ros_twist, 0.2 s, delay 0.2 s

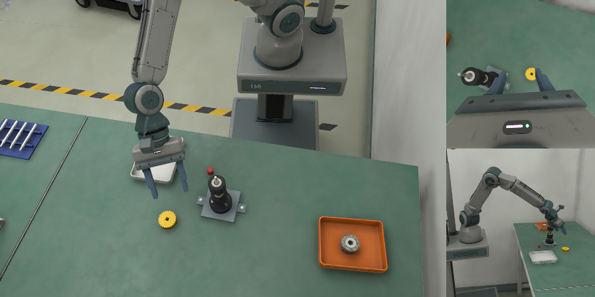R 633 -238 933, 57 20 -80, 32 -95 -1, 62. Camera 994 -3 1702, -53 -13 -84, -11 99 -8

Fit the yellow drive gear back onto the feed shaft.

twist: {linear: {x: 0.007, y: -0.034, z: -0.139}, angular: {x: -0.02, y: -0.05, z: -0.10}}
gripper: {position: 0.062}
